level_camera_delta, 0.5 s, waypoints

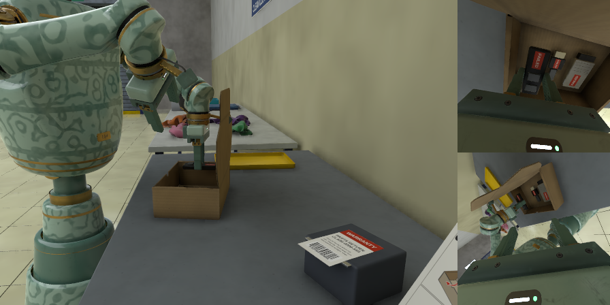R -129 76 700, 7 71 70, -32 68 -66, 70. L -89 264 988, 0 100 0, -10 0 -100, 37. Base. Camera 353, 0 23 97, 100 0 0

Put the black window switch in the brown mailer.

R500500500 L500567500499500500490
